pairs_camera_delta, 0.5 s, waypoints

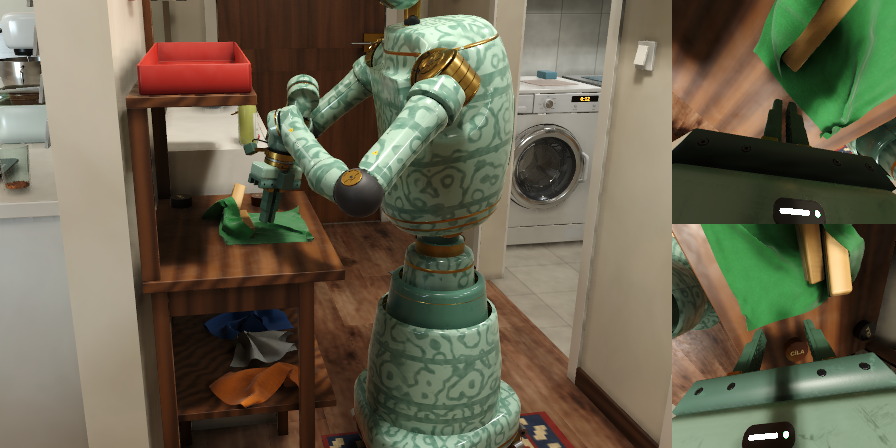R -142 -123 1767, -30 93 23, -93 -23 -27, 53. L -153 -16 1571, -22 94 26, 72 -2 69, 7. Base. Camera 1324, 0 -95 -31

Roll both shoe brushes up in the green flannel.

R: position x=-17 y=-6 z=-11 rotation rx=-0.7 ry=-1.0 rz=+3.3 grip=+3 | L: position x=-37 y=+4 z=-4 rotation rx=-3.2 ry=+12.1 rz=+5.4 grip=-7 | base forward=+0 left=+0 turn_left=+0.0
